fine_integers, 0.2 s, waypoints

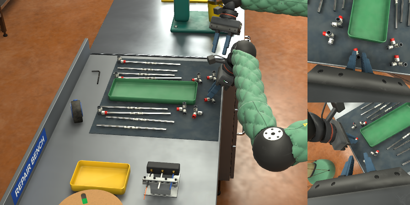R 864 414 1024, -28 56 -78, 89 45 0, 30. L 791 515 916, 37 35 -86, 67 -74 0, 16. Camera -308 1536 1990, 66 -46 -60, -59 -80 -5
86375,41404,102376,-13288,-21573,-4671,3046,79101,51542,91555,-26646,-10279,-7255,1592

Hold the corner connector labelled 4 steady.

86432,41389,102452,-13287,-21575,-4670,3046,79130,51605,91530,-26639,-10278,-7239,3018
